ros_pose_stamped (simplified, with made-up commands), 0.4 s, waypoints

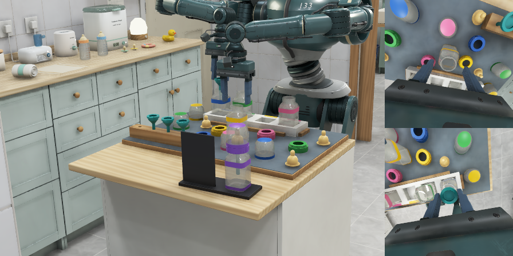R 373 -142 978, 18 0 -98, -1 -100 0, 40. L 528 17 953, 0 0 -100, 2 -100 0, 70. Base. Camera 2009 924 1401, -77 -56 -30, -58 81 -4
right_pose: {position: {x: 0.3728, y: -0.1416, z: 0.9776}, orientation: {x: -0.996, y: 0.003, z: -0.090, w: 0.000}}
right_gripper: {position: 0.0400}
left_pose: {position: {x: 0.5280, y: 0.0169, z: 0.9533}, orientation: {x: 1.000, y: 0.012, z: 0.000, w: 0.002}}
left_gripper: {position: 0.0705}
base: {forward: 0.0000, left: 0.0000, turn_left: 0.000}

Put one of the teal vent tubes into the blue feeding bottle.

right_pose: {position: {x: 0.3728, y: -0.1415, z: 0.9680}, orientation: {x: -0.996, y: 0.003, z: -0.092, w: 0.001}}
right_gripper: {position: 0.0354}
left_pose: {position: {x: 0.5279, y: 0.0167, z: 0.9539}, orientation: {x: 1.000, y: 0.012, z: -0.001, w: 0.003}}
base: {forward: 0.0004, left: 0.0004, turn_left: 0.000}
